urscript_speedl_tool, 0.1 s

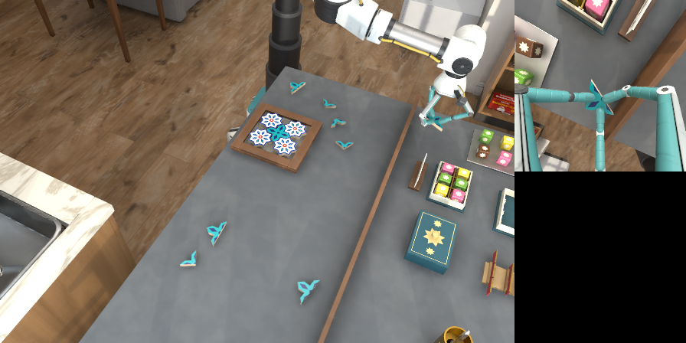R 536 920 930, 0 100 0, -89 0 45, 17, tips 0 -17 167, 9 5 167, -16 9 168. Base. Camera 967, 0 78 63, 100 0 0

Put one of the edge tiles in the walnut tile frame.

speedl(in_tool([0.022, 0.035, -0.044, 0.35, 0.11, 0.09]), a=5)
rq_move(251)
set_thumb([0.000, 0.000, 0.000])
set_index([0.000, 0.000, 0.000])
set_middle([0.000, 0.000, 0.000])
set_base([0.000, 0.000, 0.00])
